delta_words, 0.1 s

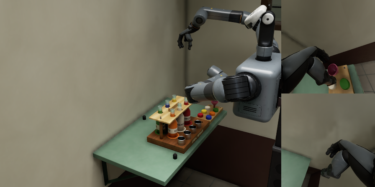R 257 556 1922, 0 100 0, -65 0 76, 50, tips 16 13 124, 27 80 125, 6 80 124, -13 40 66. L 435 851 1790, -1 100 -1, -21 -1 -98, 60, tips 17 -9 124, 27 -85 125, 6 -85 125, -13 -40 66. Base. Camera 960, -2 41 91, 100 5 0

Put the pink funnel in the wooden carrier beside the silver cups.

R near 1 close 1t500500500i500500500m500499500r500500500 L down 5 away 6 tipaway 1 close 1t500500500i500501500m500500500r500500500 B500500500
